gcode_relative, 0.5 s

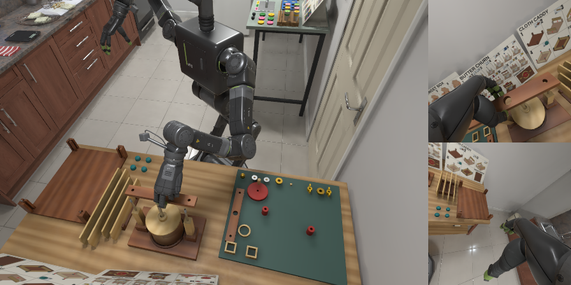R 273 -318 437, 0 0 -100, 100 0 0, 96, tips 15 -12 123, 21 106 124, 4 106 125, -13 107 122, -28 104 102. L 541 404 295, 7 -11 -99, -82 -58 0, 31, tips 15 -23 124, 24 -69 126, 6 -70 125, -10 -43 56, -22 -42 51. Base. Camera 696 861 1042, -42 -52 -74, -74 67 -4

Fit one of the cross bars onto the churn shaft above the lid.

T1 G91 G1 X-0.1 Y0.0 Z0.0
T2 G91 G1 X9.4 Y-5.7 Z-12.3 A0.0 B0.0 C0.0 S16.6
